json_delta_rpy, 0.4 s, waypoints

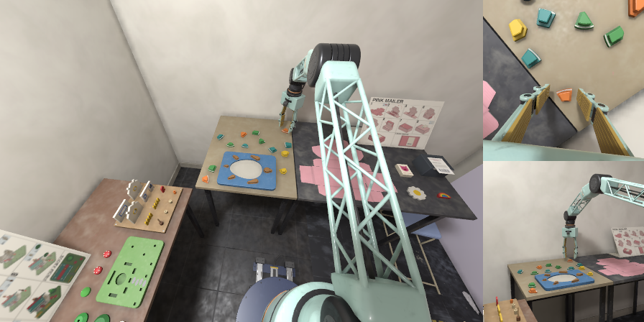R 1068 42 820, -3 1 -100, 71 70 -2, 75. Base. Camera 58 221 1582, 65 9 -76, 14 -99 0

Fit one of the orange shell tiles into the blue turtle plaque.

{"arm": {"position": {"x": 13.2, "y": -7.4, "z": -3.3}, "rotation": {"roll": -0.3, "pitch": -1.7, "yaw": 3.1}}, "base": {"forward": -0.1, "left": 0.0, "turn_left": 0.0}}
